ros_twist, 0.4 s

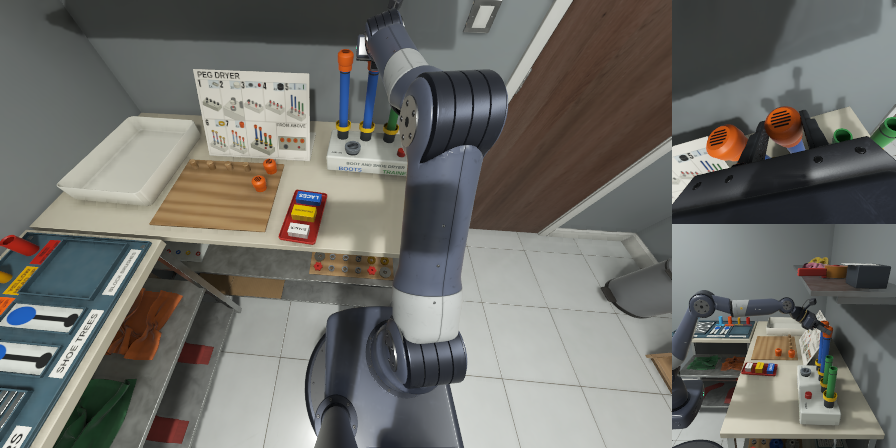R 798 36 354, 87 -8 -49, -9 -100 -1, 46. Base. Head 0 56. Camera 11 154 643, 56 0 -83, 0 -100 0

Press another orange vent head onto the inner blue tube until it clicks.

twist: {linear: {x: -0.003, y: 0.000, z: -0.033}, angular: {x: 0.00, y: 0.00, z: 0.00}}
gripper: {position: 0.036}
cmd_vel: {linear: {x: 0.000, y: 0.000}, angular: {z: 0.000}}
head: {pan: 0.00, tilt: 0.00}
